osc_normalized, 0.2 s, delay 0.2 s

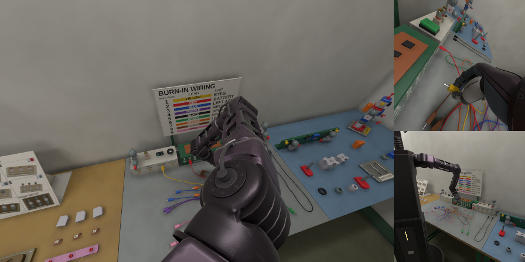R 224 -487 98, 8 -6 -99, -86 -51 -4, 6, tips 12 29 104, 20 48 105, 5 48 105, -8 34 49, -18 34 44. Base. Head -60 46. Camera 89 -74 795, 35 -60 -72, -87 -50 0

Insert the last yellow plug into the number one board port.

[0.123, 0.259, -0.043, 0.063, -0.042, 0.051, 1.00, 0.000, 0.000, 0.000, 0.000, 0.000, 0.000, 0.000, 0.000, 0.000, 0.000, 0.000, 0.000, 0.000, 0.000, 0.000, 0.000, 0.000, 0.000, 0.000, 0.000]
